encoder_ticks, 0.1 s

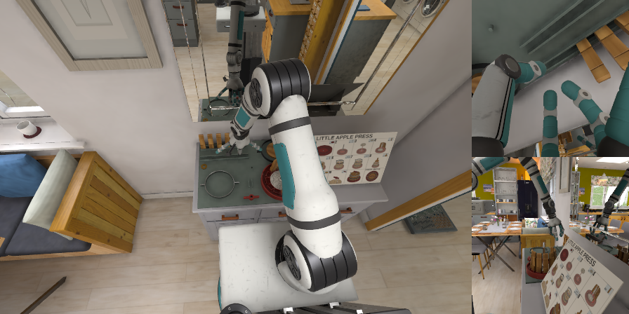R joints -12 48 104 -24 11 36, 642 107 180, 32 -1 -95, 95 -1 32, 28, tips 0 -22 147, 112 -36 129, 13 18 147, -13 17 147, -109 -35 132. Torso joints 929. Base. Camera 14 182 1017, 55 -5 -83, -9 -100 0
1910,2591,3234,1774,2168,2458,28,0,-22,147,112,-36,129,13,18,147,-13,17,147,-109,-35,132,929,0,0,2048

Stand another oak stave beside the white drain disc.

1893,2664,3101,1797,2203,2447,28,0,-23,146,112,-36,129,13,18,147,-13,17,147,-113,-36,129,929,0,0,2048
